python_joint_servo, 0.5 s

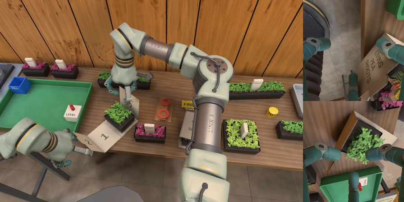R joints 95 43 -88 86 -110 111 73, 530 -225 130, -10 21 -97, -41 88 24, 42, tips 0 -30 133, 25 14 133, -25 15 133. L joints 77 24 -77 119 -139 107 53, 425 2 58, 11 -25 -96, 99 -7 13, 81, tips 0 49 146, 42 -24 146, -42 -25 147. Torso joints 302. Base. Camera 43 -161 759, 55 -19 -82, -40 -91 -5
right.servo_j([1.656, 0.747, -1.531, 1.498, -1.926, 1.945, 1.274])
right.gripper.move(0.042)
right.move_thumb(0.000, -0.030, 0.133)
right.move_index(0.025, 0.014, 0.133)
right.move_middle(-0.025, 0.015, 0.133)
left.servo_j([1.335, 0.411, -1.348, 2.072, -2.424, 1.862, 0.931])
left.gripper.move(0.081)
left.move_thumb(0.000, 0.049, 0.146)
left.move_index(0.042, -0.024, 0.146)
left.move_middle(-0.042, -0.025, 0.147)
torso.move(0.302)
base.move(0.000, 0.000, 0.000)

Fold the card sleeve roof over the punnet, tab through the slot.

right.servo_j([1.650, 0.747, -1.528, 1.496, -1.921, 1.942, 1.273])
right.gripper.move(0.043)
right.move_thumb(0.000, -0.031, 0.134)
right.move_index(0.025, 0.014, 0.132)
right.move_middle(-0.026, 0.014, 0.133)
left.servo_j([1.301, 0.331, -1.383, 1.969, -2.471, 1.814, 0.929])
left.gripper.move(0.082)
left.move_thumb(0.000, 0.048, 0.146)
left.move_index(0.042, -0.025, 0.146)
left.move_middle(-0.043, -0.024, 0.146)
